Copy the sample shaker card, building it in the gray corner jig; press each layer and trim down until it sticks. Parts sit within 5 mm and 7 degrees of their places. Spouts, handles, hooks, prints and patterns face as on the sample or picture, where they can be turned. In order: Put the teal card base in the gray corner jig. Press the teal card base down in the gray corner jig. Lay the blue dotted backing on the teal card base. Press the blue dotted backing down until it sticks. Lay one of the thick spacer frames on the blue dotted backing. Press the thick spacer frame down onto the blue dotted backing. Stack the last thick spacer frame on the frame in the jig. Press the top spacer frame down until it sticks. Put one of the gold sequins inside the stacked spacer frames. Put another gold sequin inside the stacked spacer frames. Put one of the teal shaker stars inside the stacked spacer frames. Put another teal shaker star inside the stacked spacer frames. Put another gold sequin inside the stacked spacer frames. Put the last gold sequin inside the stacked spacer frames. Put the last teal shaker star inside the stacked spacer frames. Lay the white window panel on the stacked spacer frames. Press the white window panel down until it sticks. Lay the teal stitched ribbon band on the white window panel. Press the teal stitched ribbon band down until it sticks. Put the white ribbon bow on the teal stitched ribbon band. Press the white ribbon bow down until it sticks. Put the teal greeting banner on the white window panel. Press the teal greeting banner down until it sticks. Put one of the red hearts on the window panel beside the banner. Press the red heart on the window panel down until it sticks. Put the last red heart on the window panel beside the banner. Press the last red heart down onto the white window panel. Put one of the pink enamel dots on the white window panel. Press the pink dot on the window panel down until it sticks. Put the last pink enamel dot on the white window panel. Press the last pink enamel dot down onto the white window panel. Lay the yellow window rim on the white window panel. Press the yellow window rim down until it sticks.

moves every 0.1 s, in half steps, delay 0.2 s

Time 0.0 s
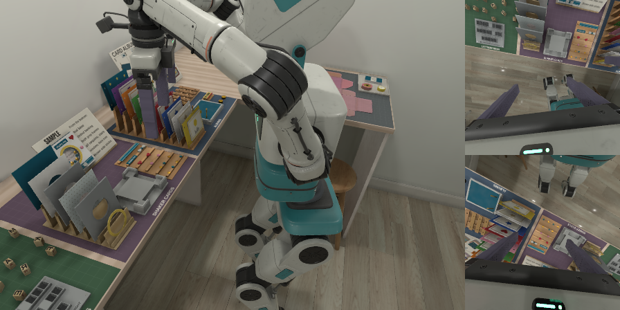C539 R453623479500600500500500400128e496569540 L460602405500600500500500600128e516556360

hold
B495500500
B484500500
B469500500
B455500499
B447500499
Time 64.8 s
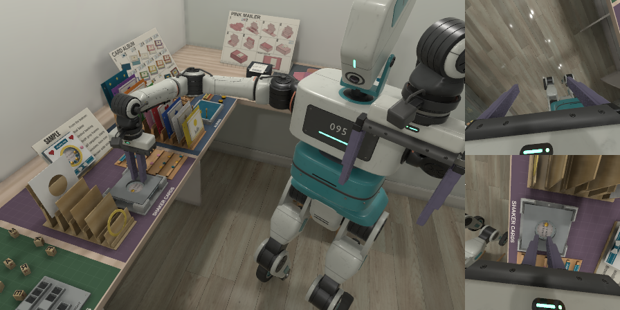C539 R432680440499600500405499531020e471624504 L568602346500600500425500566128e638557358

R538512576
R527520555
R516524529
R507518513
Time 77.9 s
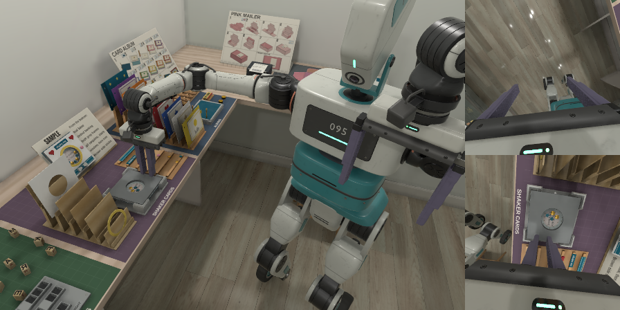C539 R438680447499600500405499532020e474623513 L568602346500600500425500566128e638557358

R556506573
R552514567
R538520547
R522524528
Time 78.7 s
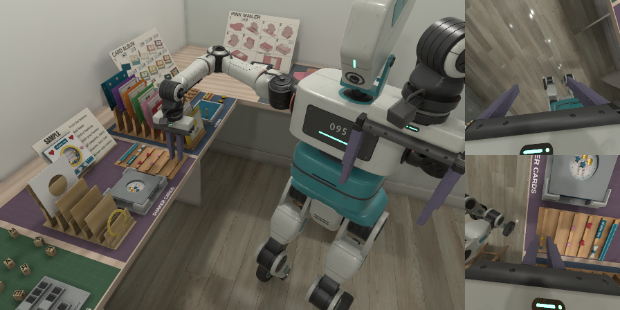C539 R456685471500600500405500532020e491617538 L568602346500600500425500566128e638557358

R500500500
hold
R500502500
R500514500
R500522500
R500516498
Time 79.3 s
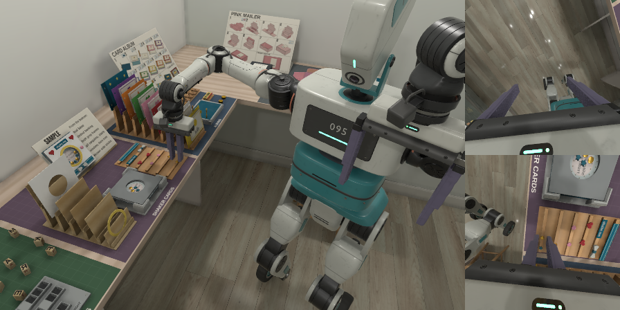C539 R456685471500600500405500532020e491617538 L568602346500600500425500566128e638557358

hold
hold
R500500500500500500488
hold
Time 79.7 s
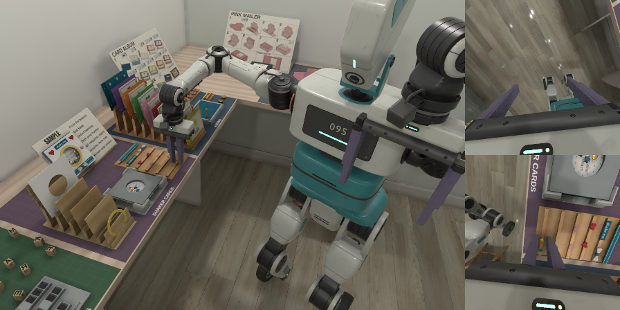C539 R456688471500600500405500532020e491617537 L568602346500600500425500566128e638557358

hold
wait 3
R500498500
R498480498
R491462491
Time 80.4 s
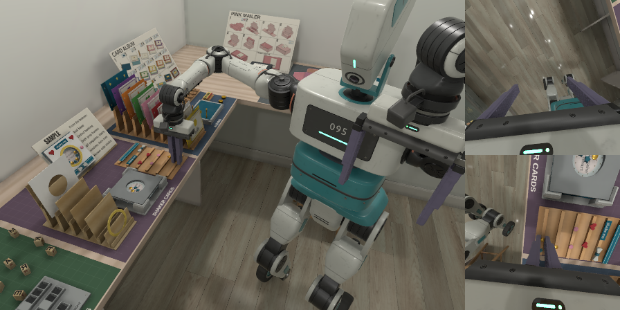C539 R456688471500600500405500532011e491617537 L568602346500600500425500566128e638557358

R473460470
R452470446
R440484433
R436496426
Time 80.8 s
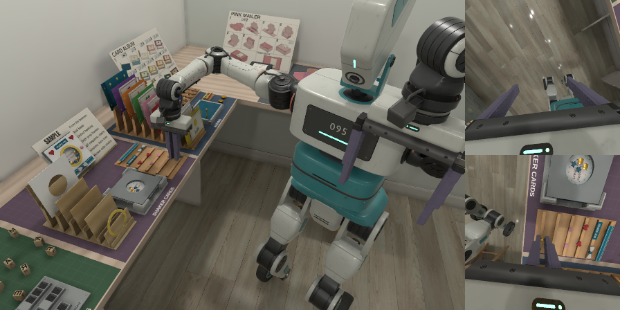C539 R453682468500600500405500532011e488618535 L568602346500600500425500566128e638557358

R434500426e449512417
R434500426
R434500426
R438506430
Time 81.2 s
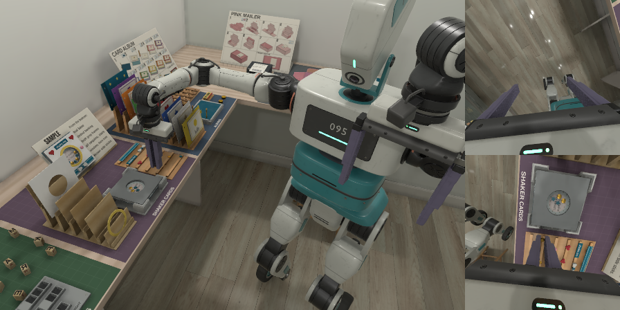C539 R440680452501600500405501532011e476623517 L568602346500600500425500566128e638557358

R452514448
R471522469
R485518487
hold
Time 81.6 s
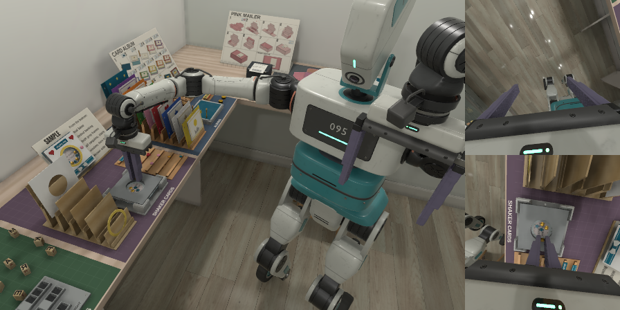C539 R427681438501600500405501532011e469624499 L567602346500600500425500566128e639557358

R498500500
hold
hold
hold
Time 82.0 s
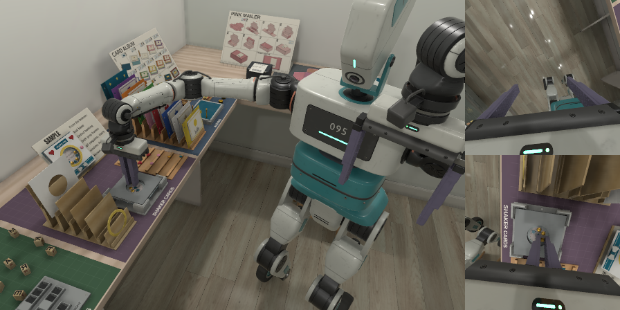C539 R425683436500600500405500532011e469625497 L568602346500600500425500566128e638557358

R500500500500500500510
hold
hold
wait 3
R503494506
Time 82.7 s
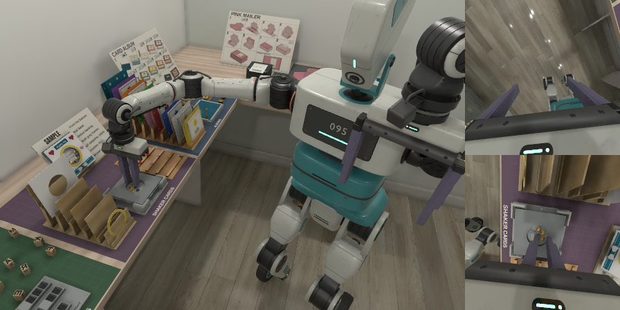C539 R425683436500600500405500532021e469625497 L568602346500600500425500566128e638557358

R510482519
R521480540
R535488563
R543496580
R545498584
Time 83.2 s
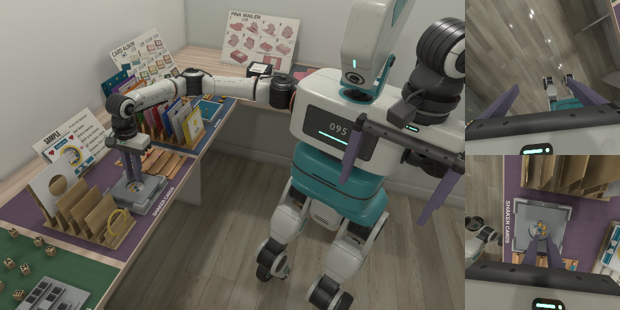C539 R428681440500600500405500532021e470624502 L568602346500600500425500566128e638557358

R545500584
R545500582
R545504582
R543508580
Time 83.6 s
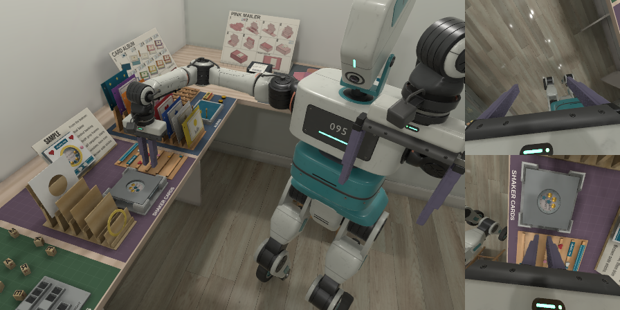C539 R437680458499600500405499532021e478622521 L568602346500600500425500566128e638557358

R537516565
R523524540
R510522519
R505512508
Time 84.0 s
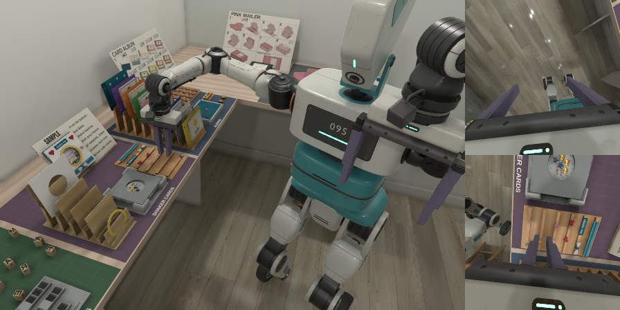C539 R446682475499600500405499532021e490617537 L568602346500600500425500566128e638557358

R502504504
hold
hold
hold
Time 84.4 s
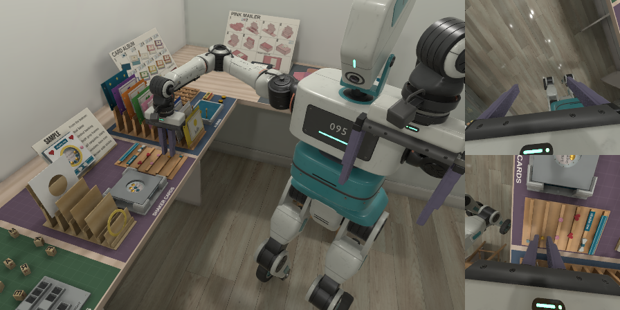C539 R448685478500600500405500532021e492616539 L568602346500600500425500566128e638557358

R500514500
R500524500500500500488
R500518500
hold
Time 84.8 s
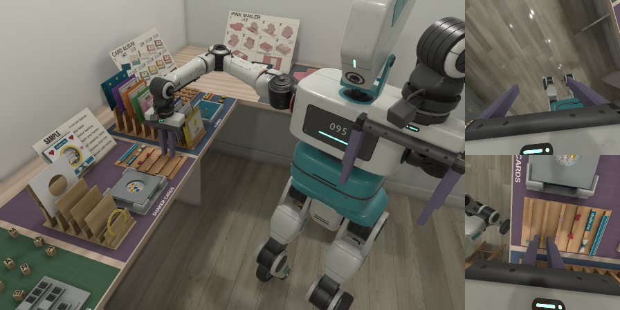C539 R448687478500600500405500532021e492616539 L568602346500600500425500566128e638557358

hold
hold
hold
hold
hold
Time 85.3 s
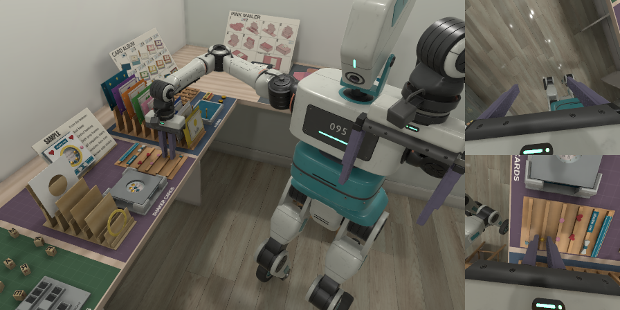C539 R448688478500600500405500532021e492616539 L568602346500600500425500566128e638557358

R500496500
R498480496
R495464488
R485462461
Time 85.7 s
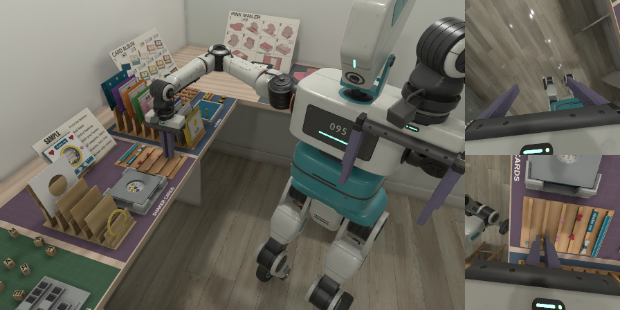C539 R448688478500600500405500532011e492616539 L568602346500600500425500566128e638557358

R476470432
R467484415
R466494409
R466500407e447518417
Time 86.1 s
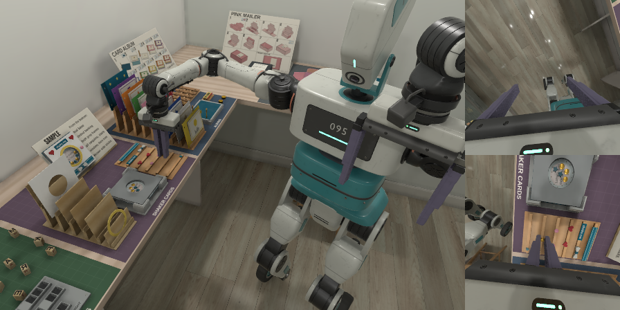C539 R444680467500600500405500532011e486619532 L568602346500600500425500566128e638557358

R466502407e455512414
R464502407e462510410
R467506413
R475514436
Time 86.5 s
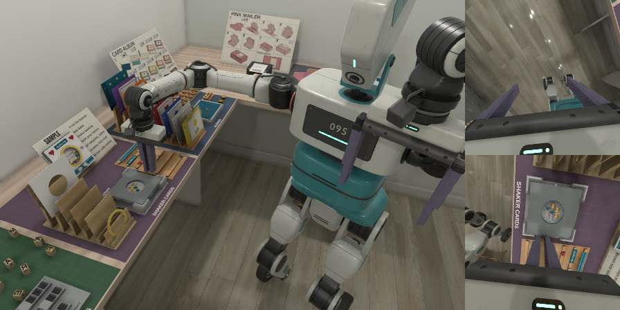C539 R436680447501600500405501532011e474623513 L568602346500600500425500566128e638557358

R485520461
R494516481
hold
hold
